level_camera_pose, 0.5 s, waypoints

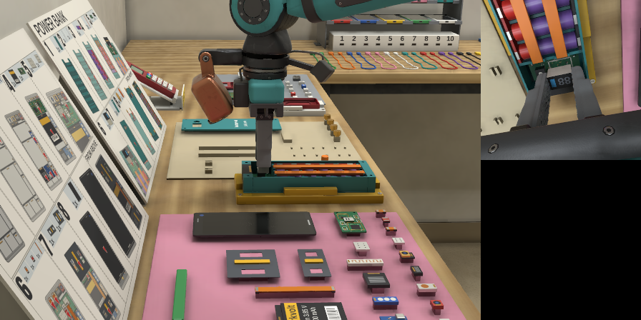R 36 325 1010, 0 100 0, 3 0 -100, 25. Camera 1208, 0 31 95, 100 -1 0
R509581503500600500503500400025

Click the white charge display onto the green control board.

R509586502500600500503500400000
